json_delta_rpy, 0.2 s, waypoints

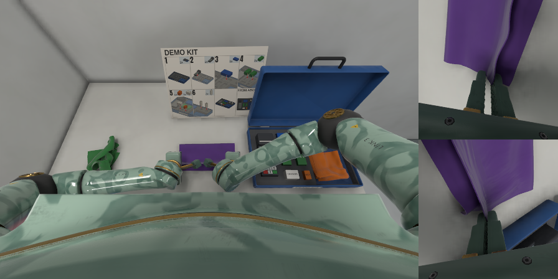R 314 -109 27, 46 -26 -85, 88 0 48, 2. L 314 125 26, 47 1 -88, -88 0 -47, 10. Base. Head 0 63. Camera 96 0 671, 45 0 -89, 0 -100 0

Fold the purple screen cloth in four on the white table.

{"right": {"position": {"x": -2.7, "y": 0.0, "z": 1.7}, "grip": 0.18}, "left": {"position": {"x": -2.8, "y": 0.0, "z": 1.6}, "rotation": {"roll": 0.0, "pitch": -0.5, "yaw": 0.0}, "grip": 0.18}, "base": {"forward": 0.0, "left": 0.1, "turn_left": 0.0}}
